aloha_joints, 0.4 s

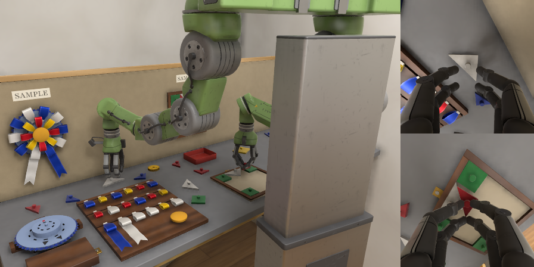R joints -12 -39 79 59 137 123 -79, 411 -128 916, 0 0 -100, -66 -75 0, 8, tips 18 -12 146, 18 12 146, -18 4 146, -18 -7 146. L joints 20 19 34 43 139 119 -85, 571 373 909, 0 0 -100, 91 -42 0, 32, tips 19 24 146, 18 -24 147, -18 -23 147, -18 24 146. Torso joints 806. Base. Camera -634 553 1452, 86 -40 -31, -41 -91 0
[0.343, 0.332, 0.599, 0.759, 2.434, 2.080, -1.480, 0.25, 0.019, 0.024, 0.146, 0.018, -0.024, 0.147, -0.018, -0.023, 0.147, -0.018, 0.024, 0.146, -0.209, -0.683, 1.380, 1.032, 2.396, 2.146, -1.387, 0.07, 0.018, -0.012, 0.146, 0.018, 0.012, 0.146, -0.018, 0.004, 0.146, -0.018, -0.007, 0.146, 0.806, 0.000, 0.000, 0.000]

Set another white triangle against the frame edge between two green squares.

[0.342, 0.338, 0.576, 0.758, 2.449, 2.052, -1.463, 0.18, 0.019, 0.019, 0.146, 0.018, -0.019, 0.147, -0.018, -0.018, 0.147, -0.018, 0.019, 0.146, -0.210, -0.668, 1.362, 1.025, 2.403, 2.133, -1.370, 0.00, 0.019, -0.002, 0.142, 0.018, -0.002, 0.139, -0.018, -0.012, 0.138, -0.018, 0.008, 0.139, 0.805, 0.000, 0.000, 0.000]
